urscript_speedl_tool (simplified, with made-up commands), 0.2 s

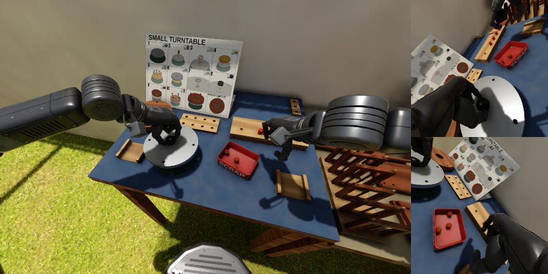R 187 362 268, 0 100 1, -20 -1 98, 29, tips 16 17 107, 16 77 107, 6 44 74, -10 40 66, -22 39 60. L -121 373 315, 0 100 0, -76 0 -65, 16, tips 15 -25 124, 16 -69 125, 6 -43 74, -10 -40 66, -21 -39 60. Base. Head 6 40. Camera 465, -1 76 65, 100 2 0

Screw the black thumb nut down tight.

right: speedl(in_tool([0.000, 0.000, 0.000, 0.00, 0.00, 0.00]), a=5)
right: rq_move(177)
right: set_thumb([0.000, 0.000, 0.000])
right: set_index([0.000, 0.000, 0.000])
right: set_middle([0.000, 0.000, 0.000])
right: set_ring([0.000, 0.000, 0.000])
right: set_little([0.000, 0.000, 0.000])
left: speedl(in_tool([0.000, 0.000, 0.000, 0.00, 0.00, 0.00]), a=5)
left: rq_move(255)
left: set_thumb([0.020, -0.162, -0.085])
left: set_index([0.027, 0.154, -0.089])
left: set_middle([0.001, 0.001, -0.015])
left: set_ring([0.000, 0.000, -0.016])
left: set_little([0.000, 0.001, -0.010])
set_base([0.000, 0.000, 0.00])
set_head([0.00, 0.00])
